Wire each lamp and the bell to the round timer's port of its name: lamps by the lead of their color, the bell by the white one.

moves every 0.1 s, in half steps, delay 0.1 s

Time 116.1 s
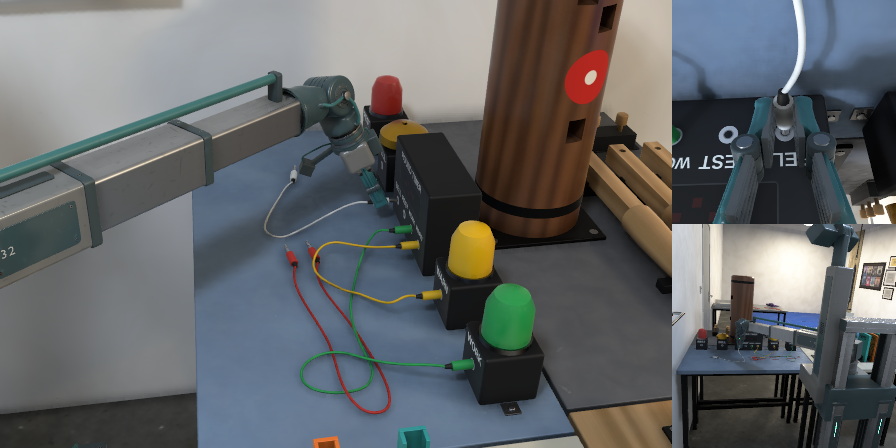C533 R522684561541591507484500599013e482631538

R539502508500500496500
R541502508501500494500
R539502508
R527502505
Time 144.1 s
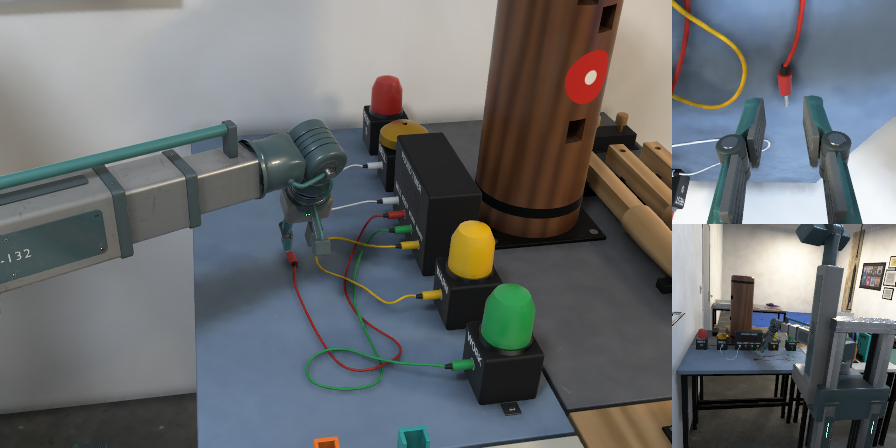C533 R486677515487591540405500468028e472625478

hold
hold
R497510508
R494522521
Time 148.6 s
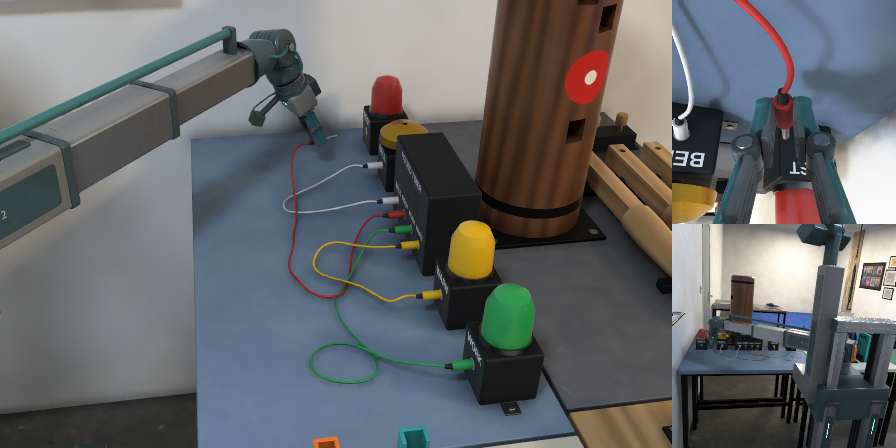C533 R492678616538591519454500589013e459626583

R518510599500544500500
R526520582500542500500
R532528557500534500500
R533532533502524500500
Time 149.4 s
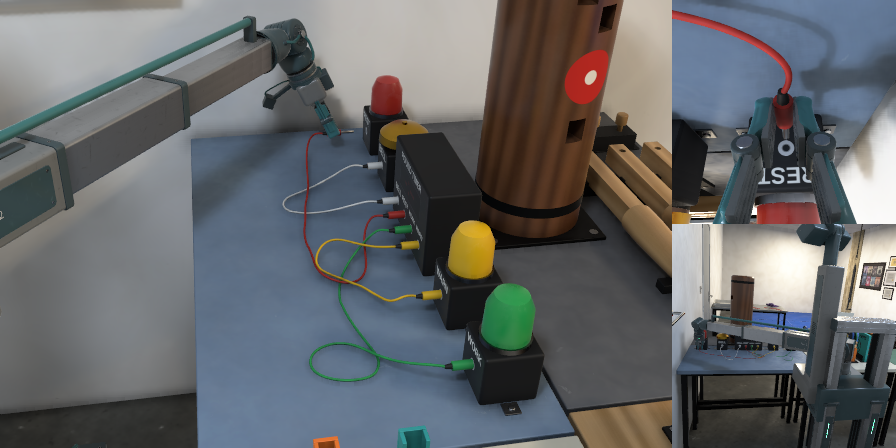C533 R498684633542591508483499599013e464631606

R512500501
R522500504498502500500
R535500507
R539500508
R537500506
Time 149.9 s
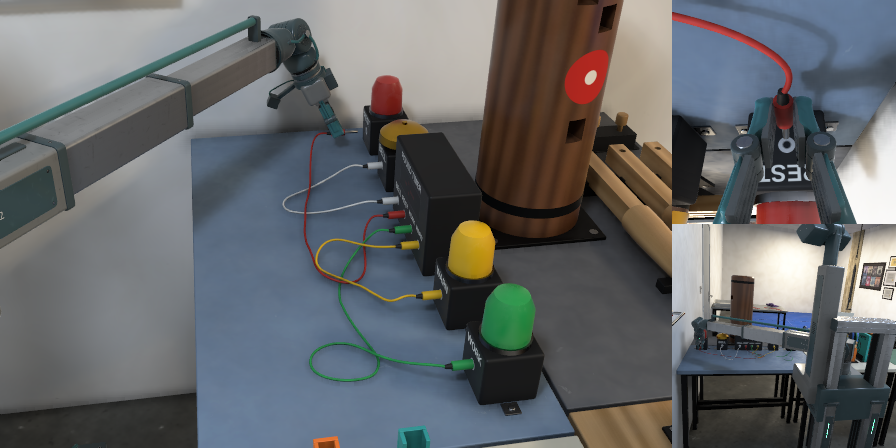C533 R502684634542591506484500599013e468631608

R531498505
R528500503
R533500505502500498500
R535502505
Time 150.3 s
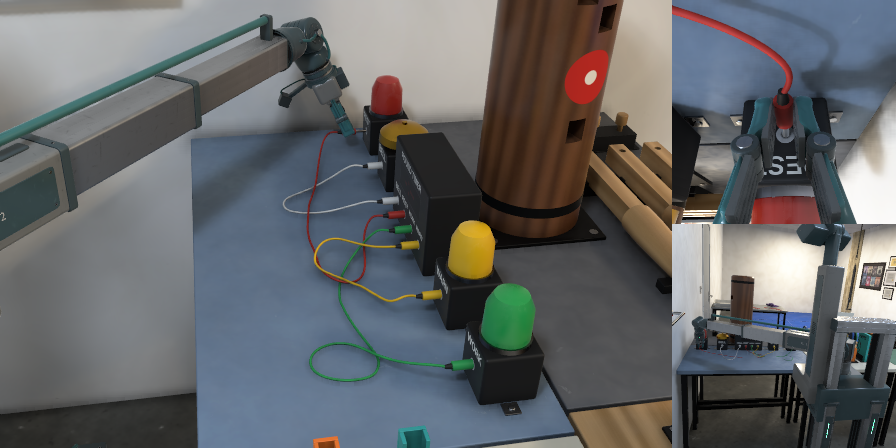C533 R508684635542591506484500599013e473631609

R539502506502500496500
R539502506
R541502508
hold
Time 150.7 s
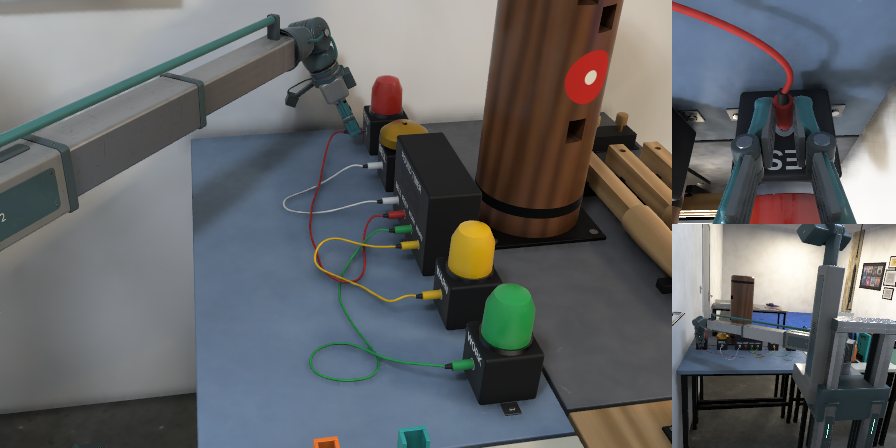C533 R511684635541591506484500599013e477632610

hold
R514502503
R508500501
R502500500500500498500
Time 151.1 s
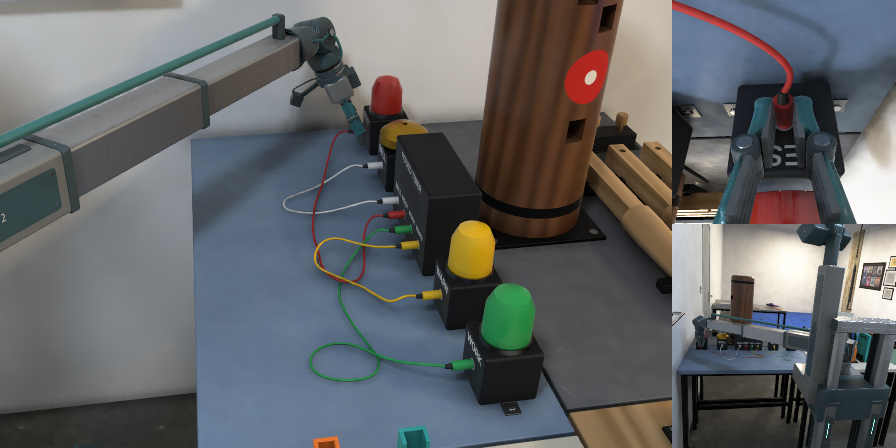C533 R513684636541591507484500599013e477632610

R498500500
hold
R500500498
hold
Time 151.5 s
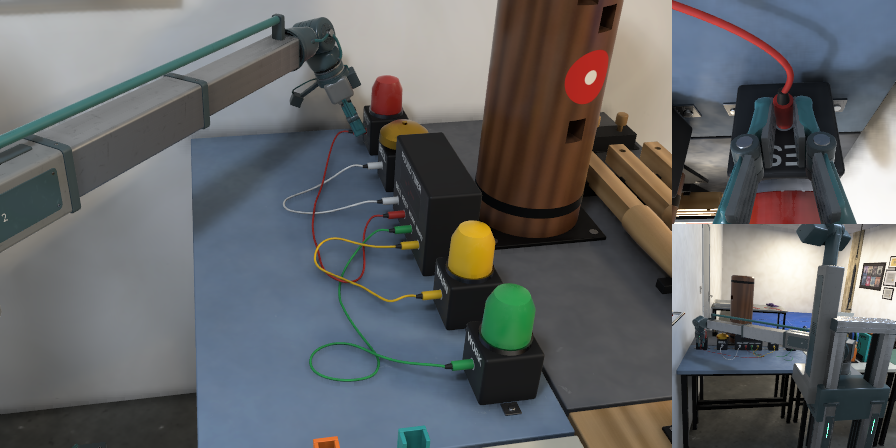C533 R513684636542591507484500599013e477632610

hold
R500500498500500500515
hold
hold
hold
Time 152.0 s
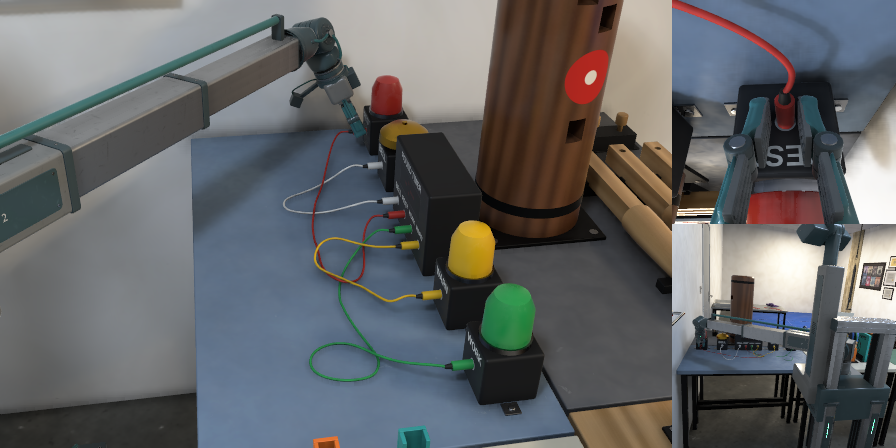C533 R513684635542591507484500599028e477632610

hold
hold
R496490500
R490476497
R471454489
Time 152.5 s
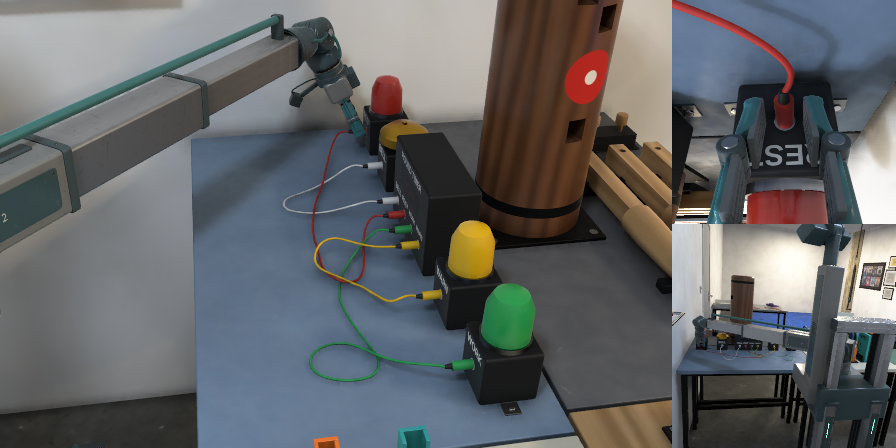C533 R512683635542591507484500599028e476630610

R445436473
R422424461500500500540
R409420453500500500540
R407422451500502500540
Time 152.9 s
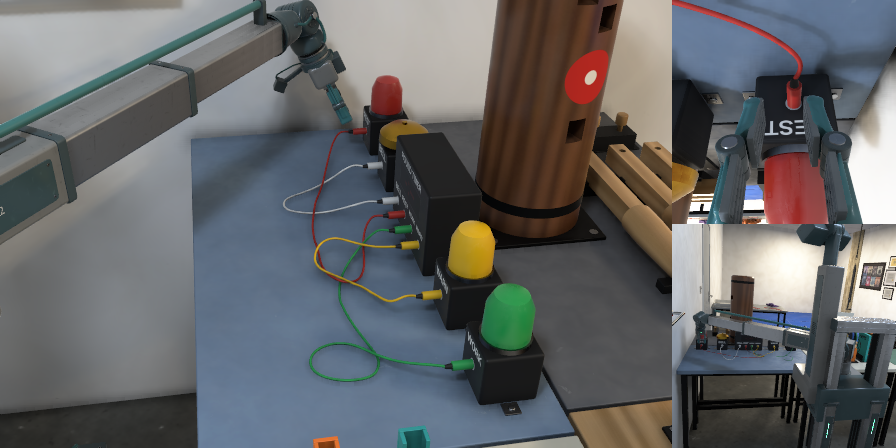C533 R501671630542591507484500599036e465620604

R407422451500502500540
R417432456500500500540
R434446466500500500534
R460468478
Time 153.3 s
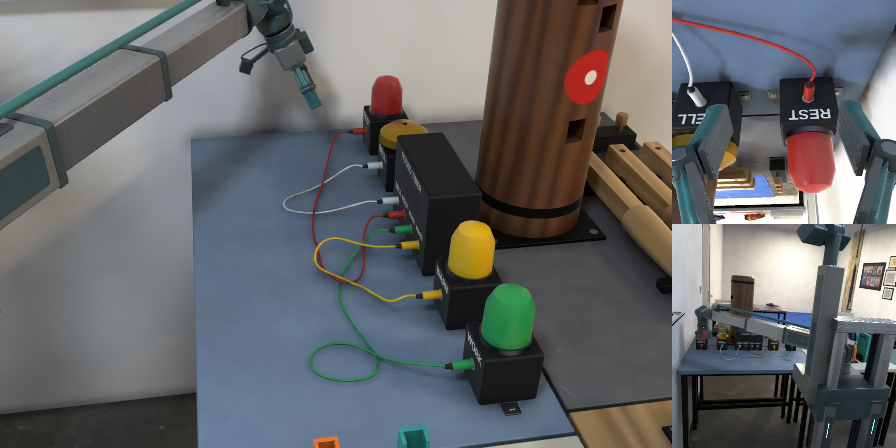C533 R486658622542590507484500599089e452609595

R479484492
R494494497
hold
hold
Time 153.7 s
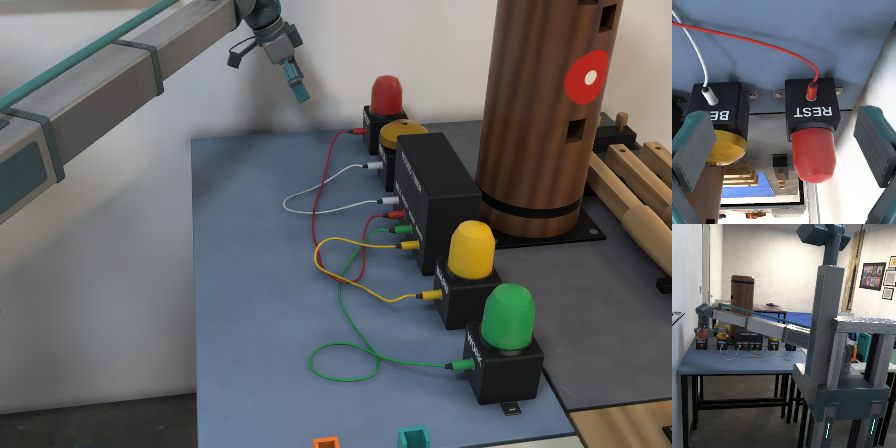C533 R483656620542590507484500599096e449607594

hold
hold
hold
hold
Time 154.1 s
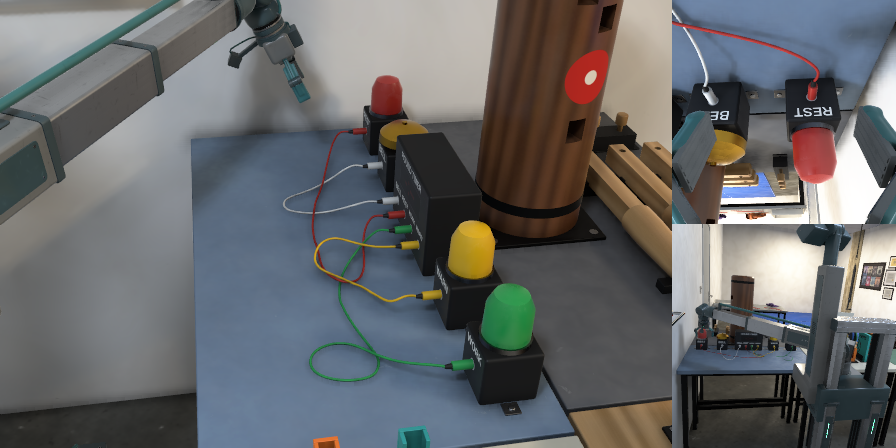C533 R484656620542590507484500599096e449607594

hold
hold
hold
hold
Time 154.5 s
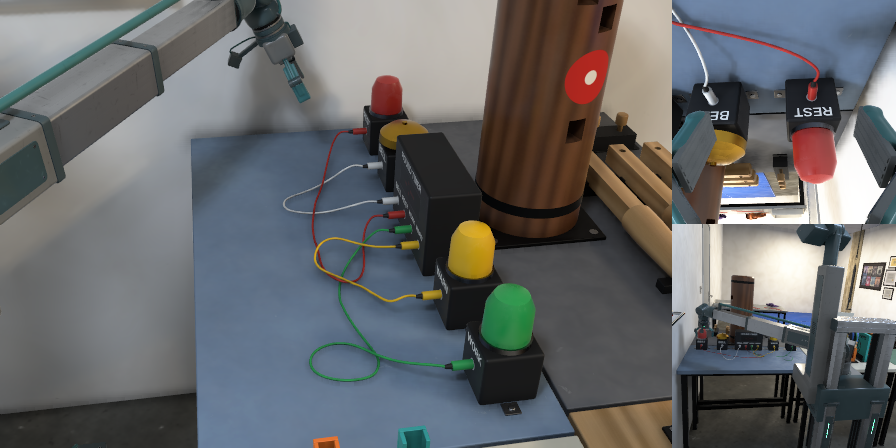C533 R484656620542590507484500599096e449607594

done
